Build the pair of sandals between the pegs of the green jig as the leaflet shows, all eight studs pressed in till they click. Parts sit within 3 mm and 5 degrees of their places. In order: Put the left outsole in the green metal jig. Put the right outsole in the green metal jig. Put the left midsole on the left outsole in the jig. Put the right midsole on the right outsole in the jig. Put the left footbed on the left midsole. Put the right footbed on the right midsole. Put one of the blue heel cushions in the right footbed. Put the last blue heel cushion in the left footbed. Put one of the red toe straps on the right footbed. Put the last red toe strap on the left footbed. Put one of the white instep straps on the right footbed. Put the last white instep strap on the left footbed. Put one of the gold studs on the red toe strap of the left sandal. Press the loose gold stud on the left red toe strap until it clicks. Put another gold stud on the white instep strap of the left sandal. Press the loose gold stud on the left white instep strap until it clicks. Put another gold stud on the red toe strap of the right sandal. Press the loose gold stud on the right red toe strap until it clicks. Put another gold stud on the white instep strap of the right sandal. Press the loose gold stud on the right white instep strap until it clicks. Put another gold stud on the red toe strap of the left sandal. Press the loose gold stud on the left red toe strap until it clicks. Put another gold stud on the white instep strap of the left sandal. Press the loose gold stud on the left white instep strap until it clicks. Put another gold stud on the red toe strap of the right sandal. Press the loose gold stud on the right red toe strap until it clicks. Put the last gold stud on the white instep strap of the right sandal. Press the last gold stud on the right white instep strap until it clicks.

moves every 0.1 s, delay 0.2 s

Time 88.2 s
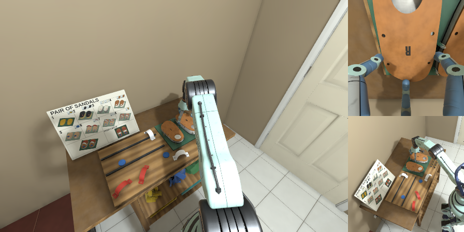C541 R517666446491599514401492492095t500439648i562537647m471517646e524567358

R501510500499502499500
R500510500
R500507500500500500500
hold
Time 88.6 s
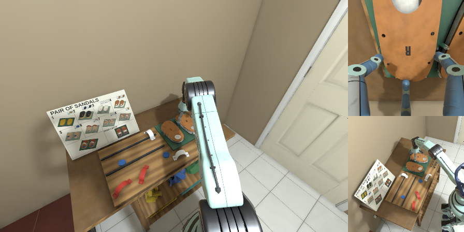C541 R518668446493599513400493495095t500439648i562537647m471517646e523569359

Rt500503499
Rm500500501
Rt500493499i500500501m498501501
Rt500493499i498499501m497502501
Rt500493499m496503501
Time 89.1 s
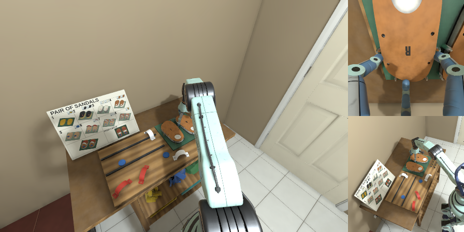C541 R518670446493599513400493495096t500438647i562537647m471517646e523570359

Rt500496499i499499501m496504500
Rt500498500i499499501
hold
Ri501499501m501499500
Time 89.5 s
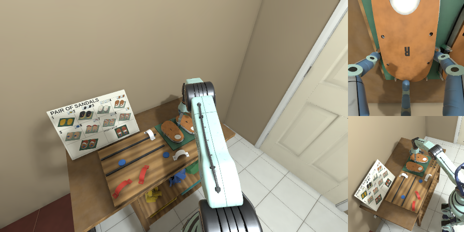C541 R518670446493599513400493495103t500430646i561537648m468518647e523570359

Ri502500500m502498500
Rt500499500i504501499
Ri504502499m503497500
Rm503496500
hold
Rm503497500
R500499500m503498499
R500490500
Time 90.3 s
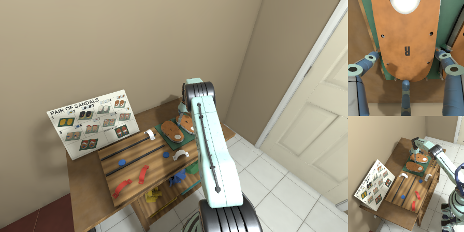C541 R518670446493599513400493495107t500429646i567539648m469517647e524570359

R500481499m500501500
R505480492496500497500m498502500
R509485485492500495500i501500499
R512492481489500493500t500501500
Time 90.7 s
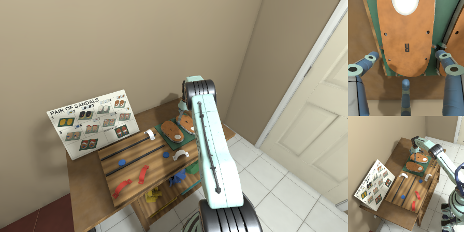C541 R519663444494599511400495495106t500428646i567539648m471517646e523567358

R513495480488500493500
R513497478487500493500t500502501
R513497478488500492500
R512500480489500492500t500501500
